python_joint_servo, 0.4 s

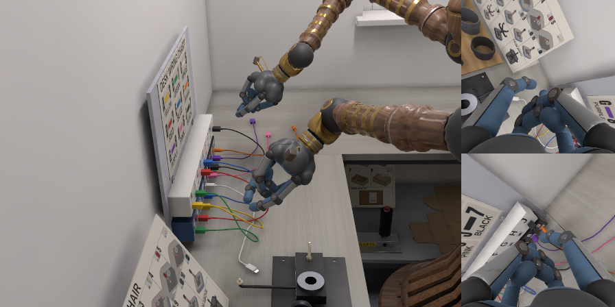R joints 48 109 -106 119 48 -55 -88, 795 -189 198, 72 3 -69, -69 0 -72, 0, tips 0 27 137, 17 0 179, 0 -26 93, -17 0 178. L joints 71 108 -98 136 45 -79 -74, 672 412 244, 68 38 -63, 55 31 77, 0, tips 0 -27 137, 17 0 179, 0 26 93, -17 0 179. Torso joints 190. Base. Camera 508 1443 962, 17 -85 -49, -98 -17 -6
right.servo_j([0.837, 1.903, -1.858, 2.073, 0.838, -0.969, -1.536])
right.gripper.move(0.000)
right.move_thumb(0.000, 0.027, 0.137)
right.move_index(0.017, 0.000, 0.179)
right.move_middle(0.000, -0.026, 0.093)
right.move_ring(-0.017, 0.000, 0.178)
left.servo_j([1.244, 1.889, -1.712, 2.370, 0.788, -1.385, -1.299])
left.gripper.move(0.000)
left.move_thumb(0.000, -0.027, 0.137)
left.move_index(0.017, 0.000, 0.179)
left.move_middle(0.000, 0.026, 0.093)
left.move_ring(-0.017, 0.000, 0.179)
torso.move(0.190)
base.move(0.000, 0.000, 0.000)

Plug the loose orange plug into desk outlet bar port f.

right.servo_j([0.865, 1.870, -1.804, 2.176, 0.830, -1.239, -1.363])
right.move_thumb(0.000, 0.035, 0.121)
right.move_middle(0.000, -0.025, 0.110)
left.servo_j([1.244, 1.889, -1.712, 2.368, 0.790, -1.384, -1.300])
left.move_thumb(0.000, -0.034, 0.122)
left.move_index(0.018, -0.001, 0.178)
left.move_middle(0.000, 0.024, 0.109)
